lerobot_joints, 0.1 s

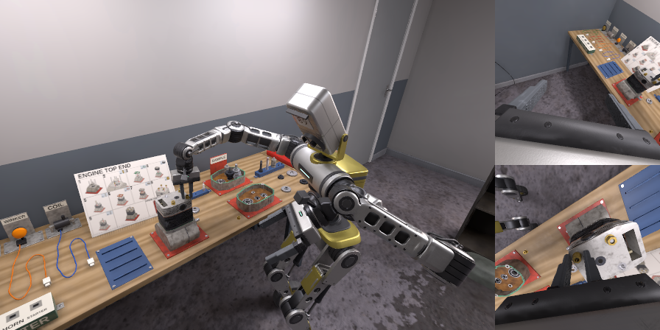R joints 105 24 -106 62 -74 88 -60, 566 -169 237, 0 0 -100, 99 12 0, 23. L joints 67 101 -33 128 -84 63 24, 404 347 421, 80 -17 -58, -21 -98 1, 110. Torso joints 389. Base. Camera 612 797 893, -27 -84 -47, -96 29 4
{"right_j1.pos": 105.0, "right_j2.pos": 23.6, "right_j3.pos": -105.8, "right_j4.pos": 62.2, "right_j5.pos": -73.5, "right_j6.pos": 87.9, "right_j7.pos": -60.4, "right_grip.pos": 21, "left_j1.pos": 67.4, "left_j2.pos": 100.6, "left_j3.pos": -32.5, "left_j4.pos": 127.8, "left_j5.pos": -84.3, "left_j6.pos": 63.2, "left_j7.pos": 23.8, "left_grip.pos": 100, "t1.pos": 389.1, "forward.pos": 0.0, "left.pos": 0.0, "turn_left.pos": 0.0}

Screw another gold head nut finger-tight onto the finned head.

{"right_j1.pos": 103.7, "right_j2.pos": 24.0, "right_j3.pos": -103.2, "right_j4.pos": 62.2, "right_j5.pos": -75.5, "right_j6.pos": 89.1, "right_j7.pos": -89.5, "right_grip.pos": 21, "left_j1.pos": 67.4, "left_j2.pos": 100.6, "left_j3.pos": -32.5, "left_j4.pos": 127.8, "left_j5.pos": -84.3, "left_j6.pos": 63.3, "left_j7.pos": 23.8, "left_grip.pos": 100, "t1.pos": 389.1, "forward.pos": 0.1, "left.pos": 0.0, "turn_left.pos": 0.0}
